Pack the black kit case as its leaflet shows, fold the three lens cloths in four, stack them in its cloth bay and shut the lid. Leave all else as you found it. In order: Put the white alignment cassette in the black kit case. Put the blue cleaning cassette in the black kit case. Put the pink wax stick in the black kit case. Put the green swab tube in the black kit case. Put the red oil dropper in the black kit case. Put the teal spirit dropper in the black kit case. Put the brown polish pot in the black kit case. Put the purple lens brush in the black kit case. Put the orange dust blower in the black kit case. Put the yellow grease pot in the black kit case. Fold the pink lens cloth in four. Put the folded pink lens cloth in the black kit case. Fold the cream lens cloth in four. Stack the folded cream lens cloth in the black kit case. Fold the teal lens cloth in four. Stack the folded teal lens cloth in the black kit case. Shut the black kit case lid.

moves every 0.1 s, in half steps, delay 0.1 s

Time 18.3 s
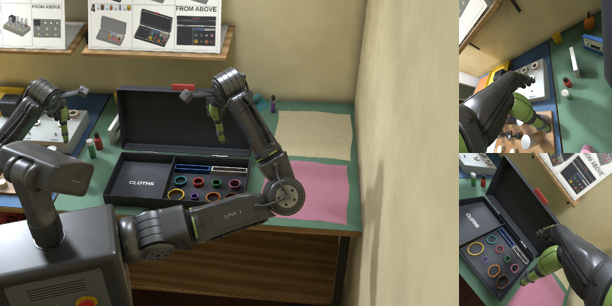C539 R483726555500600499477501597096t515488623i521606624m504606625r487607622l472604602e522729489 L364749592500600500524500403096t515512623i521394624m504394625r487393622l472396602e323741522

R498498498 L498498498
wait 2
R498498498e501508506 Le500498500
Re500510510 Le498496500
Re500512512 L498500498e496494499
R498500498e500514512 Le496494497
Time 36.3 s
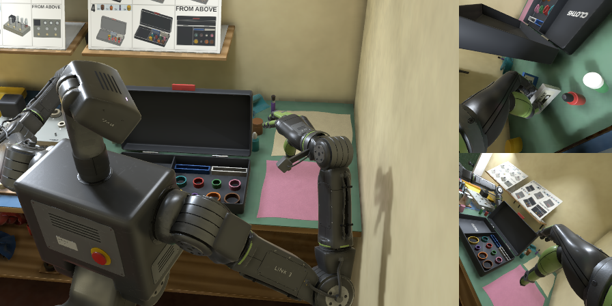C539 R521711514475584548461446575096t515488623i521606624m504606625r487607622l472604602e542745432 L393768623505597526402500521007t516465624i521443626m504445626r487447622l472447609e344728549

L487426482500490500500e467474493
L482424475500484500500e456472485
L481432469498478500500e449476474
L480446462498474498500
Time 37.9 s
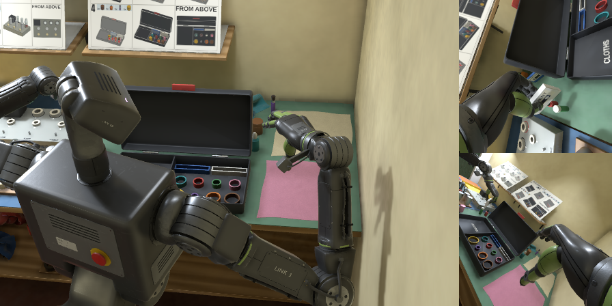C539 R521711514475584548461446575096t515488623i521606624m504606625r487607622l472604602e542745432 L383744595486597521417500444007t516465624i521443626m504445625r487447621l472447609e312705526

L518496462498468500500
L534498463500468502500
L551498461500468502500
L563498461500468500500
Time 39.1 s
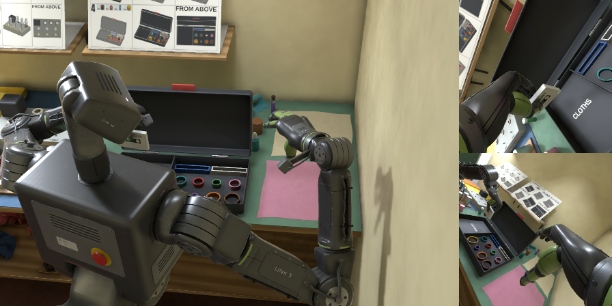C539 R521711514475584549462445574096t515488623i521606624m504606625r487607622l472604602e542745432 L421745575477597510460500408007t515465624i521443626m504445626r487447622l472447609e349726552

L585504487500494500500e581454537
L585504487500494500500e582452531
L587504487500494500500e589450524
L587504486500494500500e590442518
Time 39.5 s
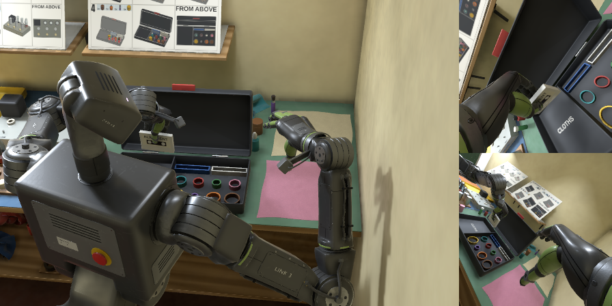C539 R521711514475584549462445574096t515488623i521606624m504606625r487607622l472604602e542745432 L440746573475596509465500406007t515465624i521443626m504445626r487447622l472447609e367717561

L585502487500494498500e590438510
L583502487500494498500e589442502
L583506489498494498500e590446494
R496496499 L584508491498496500500e587466487
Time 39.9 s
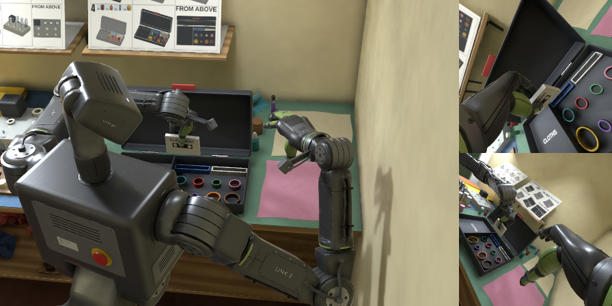C539 R521711514475584549462445574096t515488623i521606624m504606625r487607622l472604602e542745432 L459747570475596508469500405007t515465624i521443626m504445626r487447622l472447609e386704563

L584512495498496500500
L582520495
L577524498498498498500
L569526501
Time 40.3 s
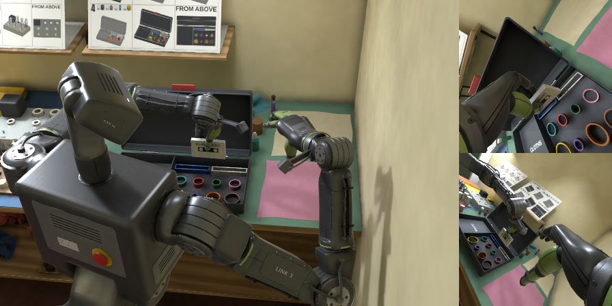C539 R521711514475584549462445574096t515488623i521606624m504606625r487607622l472604602e542745432 L477751569474597506472498404007t515465624i521443626m504445626r487447622l472447609e405701559

L554526503498500500500
L538524502
L520518503
L506510501
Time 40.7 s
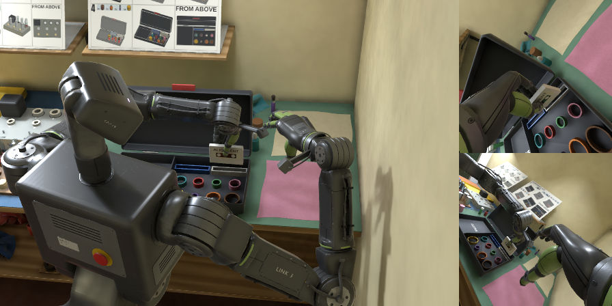C539 R521711514475584549462445574096t515488623i521606624m504606625r487607622l472604602e542745432 L489757570474596504472496404007t515465624i521443626m504445626r487447622l472447609e417705554

hold
hold
L498498500
Lt496484494i500512495
hold
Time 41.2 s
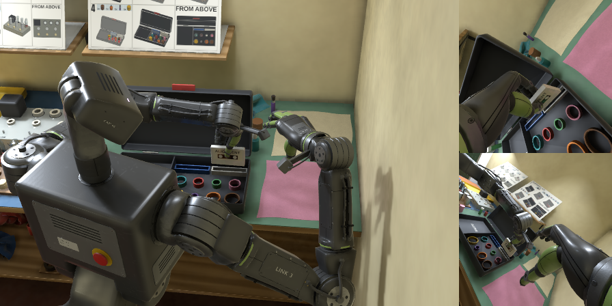C539 R521711514475584549462445574096t515488623i521606624m504606625r487607622l472604602e542745432 L489758570474597504472497404007t515465624i521443626m504445626r487447622l472447609e418706553

L496500499
L496502501
L497504504500498498500t498483494i499509497m501503499
L497506504
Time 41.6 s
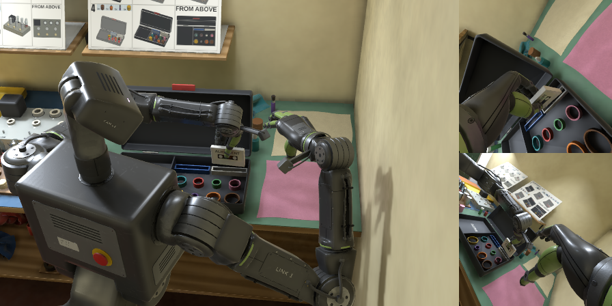C539 R521711514475584549462445574096t515488623i521606624m504606625r487607622l472604602e542745432 L489758570474597504472497404007t514466624i521444625m504445625r487447622l472447609e418706553

L498508502502500498500
L497508504502500498500
L497508504
L497508504
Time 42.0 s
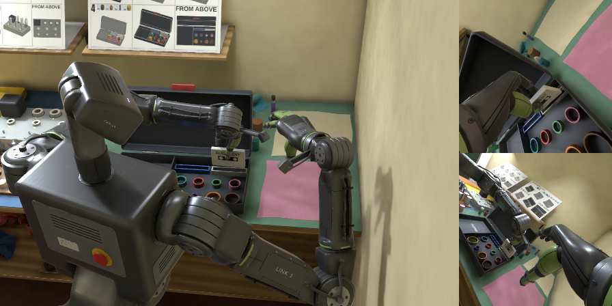C539 R521711514475584549462445574096t515488623i521606624m504606625r487607622l472604602e542745432 L489760571476597505473498404007t514466624i521444625m504444626r487447622l472447609e417707553

L498508500
L498508498e500500498
L498508498e500500498
L498508500e500502498
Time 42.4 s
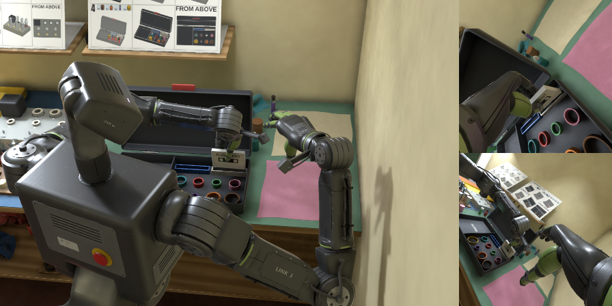C539 R521711514475584549462445574096t515488623i521606624m504606625r487607622l472604602e542745432 L489763571476597505473498404007t514466624i521444625m504444626r487447622l472447609e417708553

L496510499
L496508499
L498508500
L498510498
